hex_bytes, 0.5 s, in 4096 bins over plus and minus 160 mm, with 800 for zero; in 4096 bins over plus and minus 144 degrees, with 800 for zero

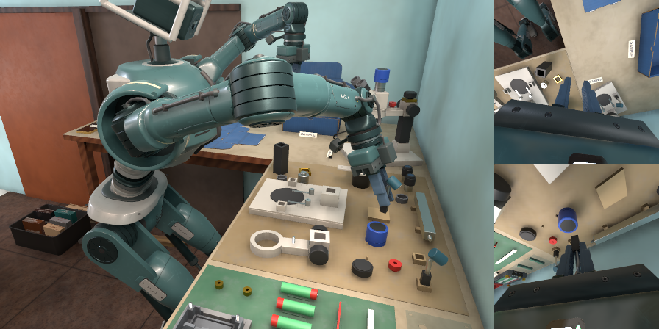R 289 367 629, 34 89 -29, 64 0 76, 13. L 142 220 1104, 0 100 0, 73 0 68, 22. Base. Camera 472, 0 41 91, 100 1 0

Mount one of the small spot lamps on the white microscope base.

CCB92452F8C0803984FEE800800800800800800CCD800800800
